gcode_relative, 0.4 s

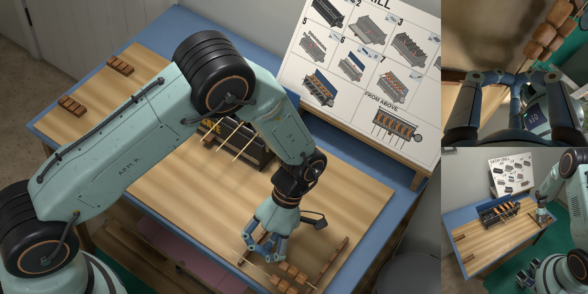R 304 -244 36, -42 2 -91, -91 4 42, 0, tips 0 -8 132, 6 5 132, -6 5 132. Base. Camera -260 -525 1242, 49 34 -80, 58 -82 0

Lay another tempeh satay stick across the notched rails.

G91 G1 X21.6 Y43.1 Z57.2 A0.0 B0.1 C11.5 S0.1
